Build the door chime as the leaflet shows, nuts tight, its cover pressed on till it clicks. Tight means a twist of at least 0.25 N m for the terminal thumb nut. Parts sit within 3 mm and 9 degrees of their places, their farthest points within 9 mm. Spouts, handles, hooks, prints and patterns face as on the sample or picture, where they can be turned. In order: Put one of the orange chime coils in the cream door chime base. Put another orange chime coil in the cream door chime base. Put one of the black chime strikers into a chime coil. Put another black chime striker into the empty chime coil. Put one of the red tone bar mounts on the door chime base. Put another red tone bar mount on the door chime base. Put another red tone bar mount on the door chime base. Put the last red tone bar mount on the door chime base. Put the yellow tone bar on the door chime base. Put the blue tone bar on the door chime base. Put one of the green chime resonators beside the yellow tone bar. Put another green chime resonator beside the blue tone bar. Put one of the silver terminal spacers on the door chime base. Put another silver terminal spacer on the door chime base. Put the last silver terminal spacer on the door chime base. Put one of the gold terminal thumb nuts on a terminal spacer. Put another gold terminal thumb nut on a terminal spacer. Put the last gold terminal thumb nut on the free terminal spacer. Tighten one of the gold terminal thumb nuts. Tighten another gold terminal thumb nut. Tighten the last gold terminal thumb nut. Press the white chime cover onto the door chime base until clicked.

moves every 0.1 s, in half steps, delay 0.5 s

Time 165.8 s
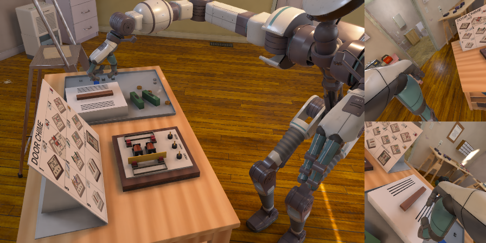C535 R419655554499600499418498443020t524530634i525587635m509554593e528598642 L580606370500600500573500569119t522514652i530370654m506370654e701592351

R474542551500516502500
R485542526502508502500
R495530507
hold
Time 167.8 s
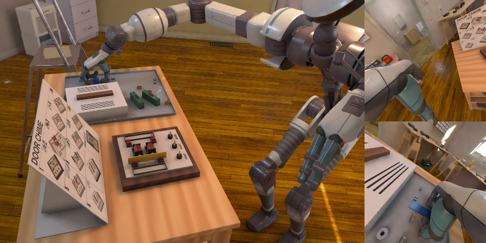C535 R402678585499600500404499473020t524530634i525586635m509554593e528600642 L580607370500600500573500569119t522514652i530370654m506370654e701592351

Ri500495501
Ri501495500
Ri501495500
Rt500501500i501495500
Rt500502500i500495500
Rt500503500i500495500
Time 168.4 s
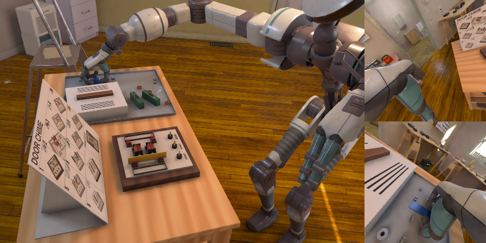C535 R402678584499600500404499473015t524533634i525584636m509554593e528600643 L580607370500600500573500569119t522514652i530370654m506370654e701592351

Rt500503500i500495500
Rt500500499i500498499m500500499
R500500500t501504497i501495497m500500497
R500496500t501507496i502492496m500499496
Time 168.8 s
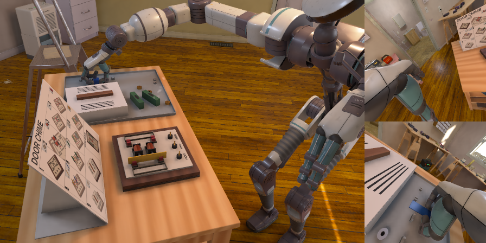C535 R402678584499600500404499473011t524535634i526579635m509554593e528600643 L580607370500600500573500569119t522514652i530370654m506370654e701592351

R500486500t501510496i502491496m500499496
R500478500t501511496i502490496m500500496
R500476500m500500496
R500478500m500500496
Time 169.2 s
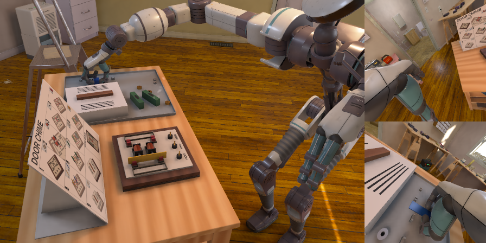C535 R402678584499600500404499473009t524536634i526577636m509554593e528600642 L580607370500600500573500569119t522514652i530370654m506370654e701592351

R500478500i501490495m500500496
R500478500
R500478500m500500496
R500478500
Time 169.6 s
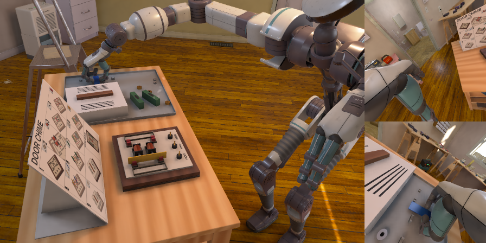C535 R402675585499600500404499473009t524536634i527576636m509554588e528599643 L580607370500600500573500569119t522514652i530370654m506370654e701592351

R500478500m500501497
R500478500
R500478500
R500478500m500501498
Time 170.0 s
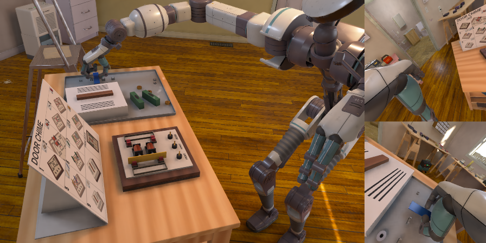C535 R402671585499600500404499473009t524536634i526576636m509554583e529599643 L580607370500600500573500569119t522514652i530370654m506370654e701592351

R500478500
R500478500
R500486500
hold
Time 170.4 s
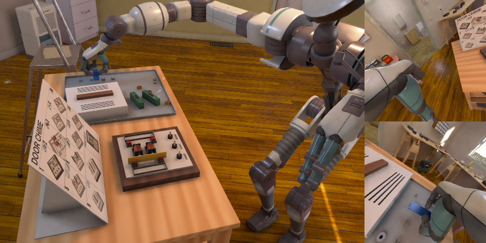C535 R402666584499600500404499473009t524536634i526576636m509555580e529598644 L580607370500600500573500569119t522514652i530370654m506370654e701592351

R500500500
hold
hold
R504494497500496500500
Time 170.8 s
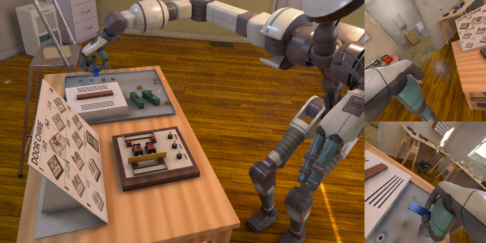C535 R402662584499600500404499473010t524536634i526576636m509556578e530598644 L580607370500600500573500569119t522514652i530370654m506370654e701592351

R507488493500490500500
R514484488500480500500
R518486482500470500500
R523488479500464500500
R523492475498462498500
R525494475498462498500
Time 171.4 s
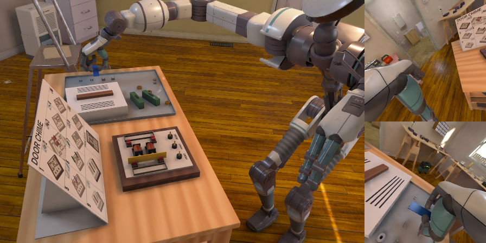C535 R403661584499600500404499471010t524536634i526576636m509556578e530598644 L580607370500600500573500569119t522514652i530370654m506370654e701592351

R525494475500462500500
R525494477500462500500
R523496475498462498500
R523498475498462498500
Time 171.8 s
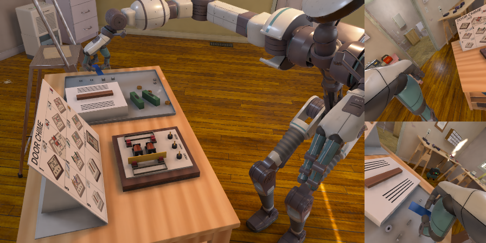C535 R407658580499600500413499450010t524536634i526576636m509556578e531597645 L580607370500600500573500569119t522514652i530370654m506370654e701592351

R523500475498462498500
R525500477500462498500
R525498477500462498500
R525498477500462498500
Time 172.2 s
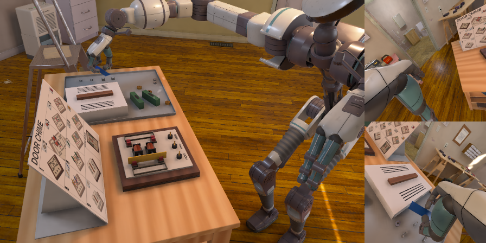C535 R412657575499600500430500428010t524536634i526576636m509556578e531597645 L580607370500600500573500569119t522514652i530370654m506370654e701592351

R525500475500462498500
R525502475500462498500
R523502477500462500500
R523502477498462500500
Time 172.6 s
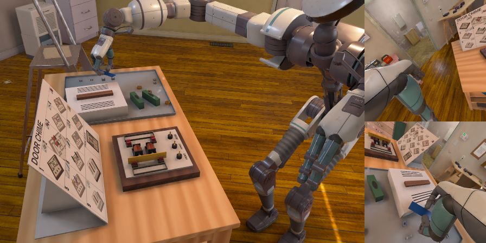C535 R417657570499600500453500412010t524536634i526576636m509556578e528598643 L580607370500600500573500569119t522514652i530370654m506370654e701592351

R525502477500462498500
R525502477500462498500
R523504475500462498500
R523506475500462498500
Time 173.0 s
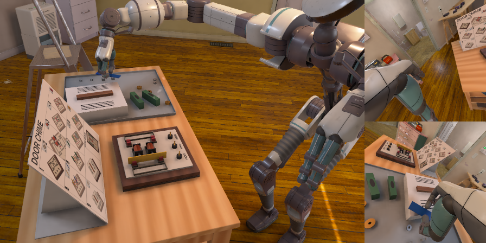C535 R423657565500600500479500402010t524536634i526576636m509556578e525599640 L580607370500600500573500569119t522514652i530370654m506370654e701592351

R523508477500462498500
R521516480500468498500
R514524488500478498500e486500486
R507526493502488500500
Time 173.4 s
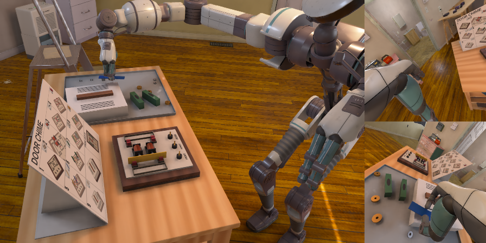C535 R428658560499600500507500400010t524536634i526576636m509556578e521600637 L580607370500600500573500569119t522514652i530370654m506370654e701592351

R502520496
R502518500
R500512500
R500508500
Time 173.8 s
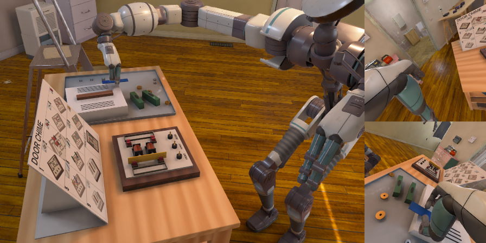C535 R432661555500600500532500405010t524536634i526576636m509556578e517602632 L580607370500600500573500569119t522514652i530370654m506370654e701592351

hold
hold
Rt501510496i502491496
Rt501504498i501496498
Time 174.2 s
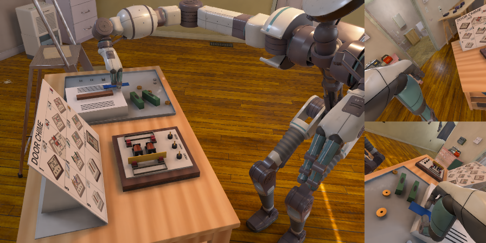C535 R433665555500600501535501406010t524536634i526576636m509556578e516602631 L580607370500600500573500569119t522514652i530370654m506370654e702592352

Rt500499500i500501500
hold
hold
Rt500498500i499504500m500499503
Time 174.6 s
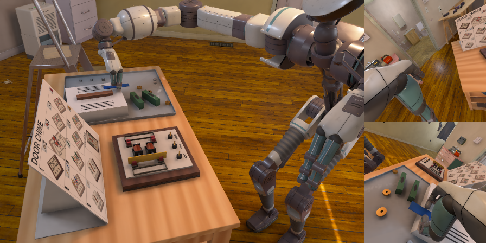C535 R433666554500600501535501406010t524536634i526576636m509556578e516602631 L580607370500600500573500569119t522514652i530370654m506370654e702592351

Rt500495500i499507500m500498508
Rt500493500i499509500m500498509
Rt500495499i499507499m500499509
Rt500499499m500501507
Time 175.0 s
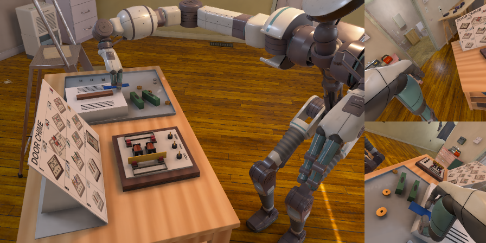C535 R433666554500600501535501406011t524535634i527577636m509556578e516602631 L580607370500600500573500569119t522514652i530370654m506370654e702592351

Rm500501505
Rt500501500
hold
hold
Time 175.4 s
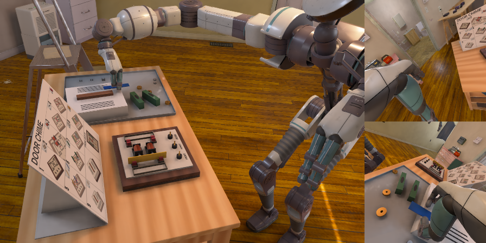C535 R433666554500600501535501406019t524529634i525585636m509554586e516602631 L580607370500600500573500569119t522514652i530370654m506370654e702592351

R500484500
R500468500
R500454500
R500452500
R500468500
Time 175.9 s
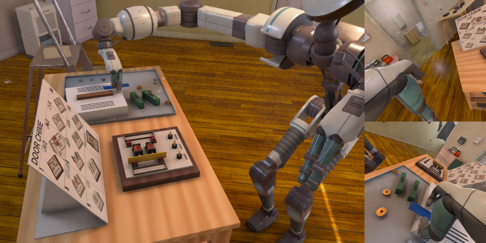C535 R433666554500600501535501406021t524530633i525587635m509554592e516602631 L580607370500600500573500569119t522514652i530370654m506370654e702592351

R500488500
hold
hold
Rt500499502i500501503m500500502
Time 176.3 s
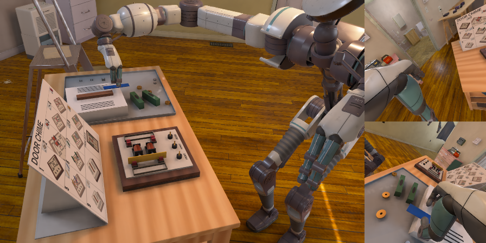C535 R433660554500600500535501406021t524530633i525587635m509554592e516602631 L580607370500600500573500569119t522514652i530370654m506370654e701592351

Rt500493510i500510512m499501514
Rt501478519i503526519m498512538
Rt501466518i503536515m499547556
Rt498465509i506530506m501572546
Rt497478500i507515500m502554524
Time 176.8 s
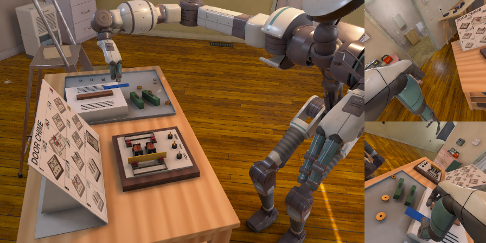C535 R433656555500600501535501406021t524530633i525587635m509554592e516601631 L580607370500600500573500569119t522514652i530370654m506370654e701592351

Rt497490498i506505499m502531503
Rm501513499
hold
R500496500t500501501i500498501m500497500
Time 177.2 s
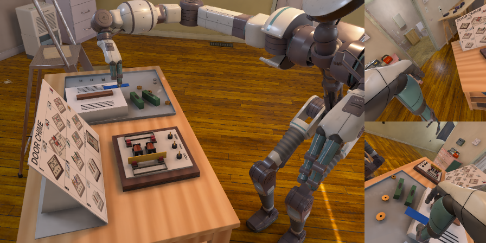C535 R433656554500600501535501406060t525509652i527614654m507566632e516601631 L580607370500600500573500569119t522514652i530370654m506370654e702592351

R500482500500504500500t500505501i500494501m500489500
R502468502504512500500t500508501i500491501m500488500
R504456502510526501500t500511501i500490500m500490500
R504454502514538504500t500512501i500490500m500490500
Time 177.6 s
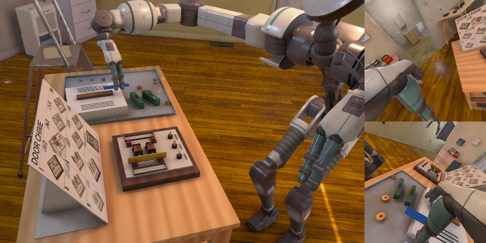C535 R433656554500600501535501406119t522487652i534629654m509625655e516601631 L580607370500600500573500569119t522514652i530370654m506370654e702592351

R504460502516544504500i500490499m500489500
R503470504516546502500t500504499i500490500m500489500
R501478504516548500500t500501498i500490500m500489500
R501482506516548498500t500504499i500489500m500489500
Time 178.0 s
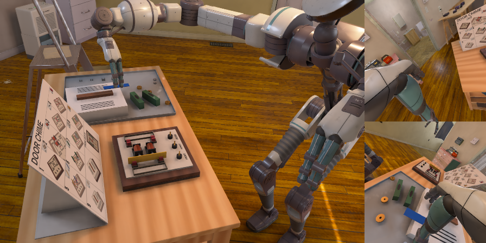C535 R433652555500600502531502405110t521490653i534623655m509619654e517601632 L580607370500600500573500569119t522514652i530370654m506370654e702592351

R501484504517548496500t500508500i500489500m500489500
R501486504517548496500t500510500i500489500m500489500
R500490504517548494500t500511500i500489500m500489500
R499490506515548492500t500511500i500489500m500489500
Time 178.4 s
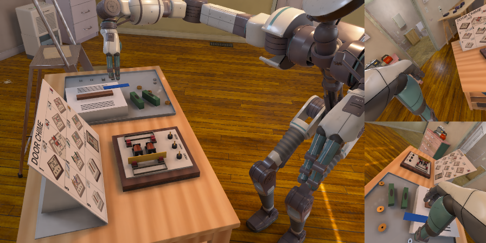C535 R434644556500599513501513401085t522503654i534610654m509606654e521599636 L580606370500600500573500569119t522514652i530370654m506370654e702592351

R499492506515548492500t500511500i500489500m500495500
R499494508515548490500t500511500i500495500m500496500
R499496508513548490500t500511500i500495500
R499496508514548488500t500511500
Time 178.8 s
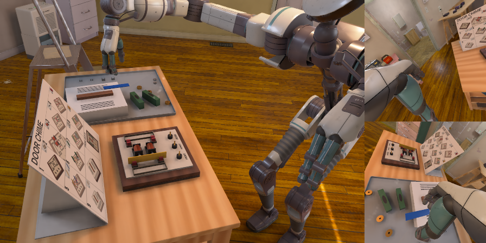C535 R434640558509597523467525409065t522509654i534597655m509592655e522598637 L580607370500600500573500569119t522514652i530370654m506370654e701592351

R499496508512546487500t500504499i500496499m500497499
R499498508510546485500t501515496i499491498m500492497
R499500510510548485500t500502500i500499500m501500500
R499500510508548485500t500503500i500499500m500499500
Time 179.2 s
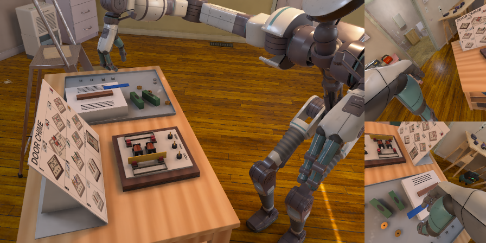C535 R435639559525593527440537429041t522523654i534584655m509583655e520598635 L580607370500600500573500569119t522514652i530370654m506370654e701592351

R499500512506548485500t500510498i500497499m500497499
R500502514504548482500t499499501i500503501m500502501
R500504514504548482500i500504501
R501504512502546482500
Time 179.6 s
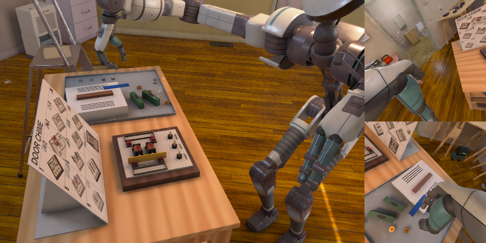C535 R435638561543587522424548457025t522533653i533579654m509579653e517599632 L580607370500600500573500569119t522514652i530370654m506370654e701592351

R503504512500546484500
R502506514498548484500m500501500
R504508517496548483500
R504510517496548483500
